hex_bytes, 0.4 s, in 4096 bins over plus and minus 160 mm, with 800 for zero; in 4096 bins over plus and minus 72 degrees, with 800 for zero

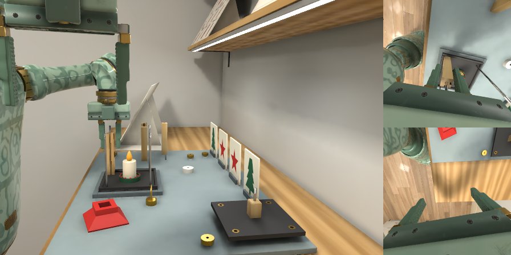R -145 30 359, -1 100 1, 94 1 33, 110. L -227 208 838, 0 100 -1, 99 0 16, 30. Base. Camera 322, 0 18 98, 100 -2 0

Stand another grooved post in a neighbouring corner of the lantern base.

8008008008008008000008088025DE800800800B97800800800
